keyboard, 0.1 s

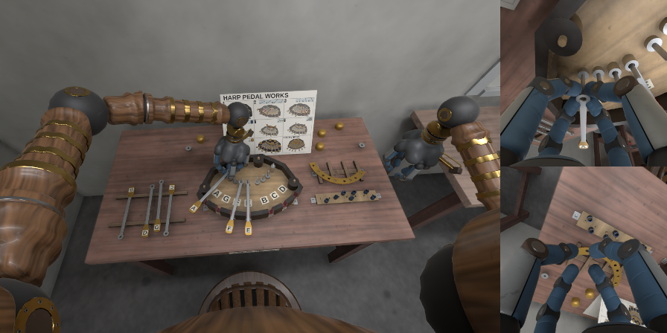R 534 713 430, 0 100 0, -97 0 23, 28, tips 0 -24 179, 24 0 179, 0 24 179, -24 0 179. L -86 824 486, -15 97 -18, 98 17 11, 14, tips 0 15 177, 16 -1 177, 0 -18 178, -17 -1 178. Base. Head -4 58. Camera 935, 0 85 53, 100 0 0

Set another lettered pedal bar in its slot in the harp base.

L> f3 x14
